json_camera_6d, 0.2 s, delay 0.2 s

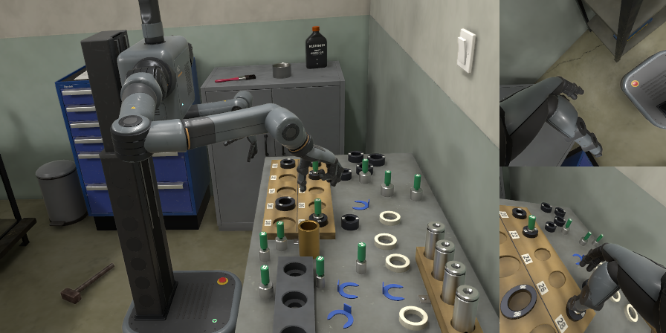R 181 44 1249, 5 87 49, 92 -22 31, 68, tips 17 4 124, 27 89 125, 6 89 125, -13 41 66. L -49 -66 1972, -55 69 47, -83 -51 -23, 96, tips 17 13 122, 29 -106 123, 6 -107 125, -18 -107 121. Base. Camera 1543, -8 -90 -42
{"right": {"position": [0.181, 0.044, 1.249], "rotation": [-0.378, -0.437, 0.816, 0.924, -0.222, 0.310], "gripper": 0.068, "thumb": [0.017, 0.004, 0.124], "index": [0.027, 0.089, 0.125], "middle": [0.006, 0.089, 0.125], "ring": [-0.013, 0.041, 0.066]}, "left": {"position": [-0.049, -0.066, 1.972], "rotation": [-0.085, 0.515, -0.853, -0.829, -0.511, -0.226], "gripper": 0.096, "thumb": [0.017, 0.013, 0.122], "index": [0.029, -0.106, 0.123], "middle": [0.006, -0.107, 0.125], "ring": [-0.018, -0.107, 0.121]}, "base": [0.000, 0.000, 0.000]}

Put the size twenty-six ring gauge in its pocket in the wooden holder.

{"right": {"position": [0.234, 0.058, 1.222], "rotation": [-0.626, -0.309, 0.716, 0.777, -0.314, 0.545], "gripper": 0.068, "thumb": [0.017, 0.005, 0.124], "index": [0.028, 0.089, 0.125], "middle": [0.006, 0.089, 0.125], "ring": [-0.013, 0.041, 0.066]}, "left": {"position": [-0.049, -0.066, 1.972], "rotation": [-0.085, 0.515, -0.853, -0.829, -0.512, -0.227], "gripper": 0.096, "thumb": [0.017, 0.013, 0.122], "index": [0.029, -0.106, 0.123], "middle": [0.006, -0.107, 0.125], "ring": [-0.018, -0.107, 0.121]}, "base": [0.000, 0.000, 0.000]}
